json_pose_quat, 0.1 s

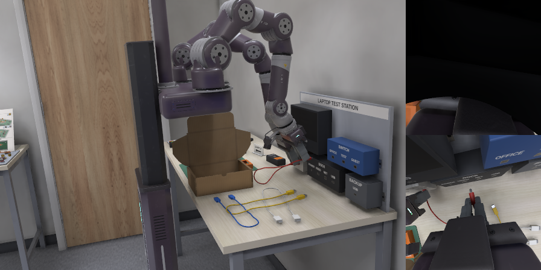R 409 -131 133, 47 -1 -88, -1 -100 0, 11. L 463 44 57, 38 0 -93, -1 -100 0, 11. Base. Camera -247 -1296 540, 22 95 -22, 97 -25 -7
{"right": {"position": [0.409, -0.131, 0.133], "rotation": [0.003, 0.971, -0.006, 0.240], "gripper": 0.011}, "left": {"position": [0.463, 0.044, 0.057], "rotation": [0.001, 0.981, -0.005, 0.193], "gripper": 0.011}, "base": [0.000, 0.000, 0.000]}

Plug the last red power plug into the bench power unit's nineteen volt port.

{"right": {"position": [0.410, -0.131, 0.133], "gripper": 0.000}, "left": {"position": [0.469, 0.041, 0.060], "rotation": [0.002, 0.977, -0.004, 0.214], "gripper": 0.000}}
